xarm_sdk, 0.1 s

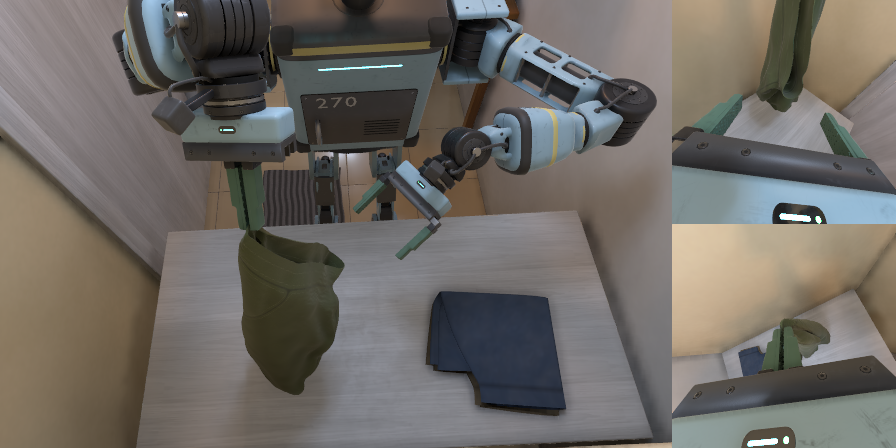R 567 -159 706, 62 0 -79, -20 -97 -16, 3. L 450 16 425, 53 -74 -41, -82 -58 -1, 110. Base. Camera 814 -56 1153, -46 -1 -89, 4 100 -3
right.set_servo_cartesian([566.7, -159.0, 706.1, -168.5, -36.6, -18.5])
right.set_gripper_position(22)
left.set_servo_cartesian([449.8, 16.2, 425.0, -179.0, -65.9, -55.8])
left.set_gripper_position(850)
base.move(0.0, 0.0, 0.0)

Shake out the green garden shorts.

right.set_servo_cartesian([566.1, -158.9, 706.8, -168.4, -36.8, -18.6])
right.set_gripper_position(33)
left.set_servo_cartesian([450.6, 15.0, 424.1, -178.9, -65.9, -55.5])
